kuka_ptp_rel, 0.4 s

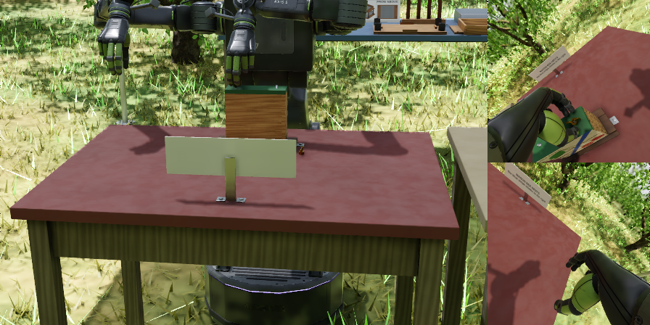R joints 100 87 -78 119 81 -77 33, 423 -383 222, 0 0 -100, 100 1 0, 69, tips 15 5 124, 23 89 126, 6 89 125, -10 40 66, -21 39 60. L joints 100 11 -85 111 67 -98 98, 416 -52 191, -3 -2 -100, -100 -1 3, 28, tips 15 -24 124, 24 -68 125, 6 -68 125, -10 -40 63, -22 -40 56. Torso joints 353. Base. Camera 2342 301 616, -93 -16 -32, -16 99 -2

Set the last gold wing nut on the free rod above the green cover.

L: PTP_REL {A1 0.94, A2 0.01, A3 1.09, A4 -0.50, A5 1.19, A6 -0.63, A7 -0.73}
L: GRIP(26.9)
L: SET_thumb({thumb_x 0.1, thumb_y -1.0, thumb_z -0.1})
L: SET_ring({ring_x 0.1, ring_y 0.4, ring_z 1.1})
L: SET_little({little_x -0.4, little_y 0.1, little_z 1.5})
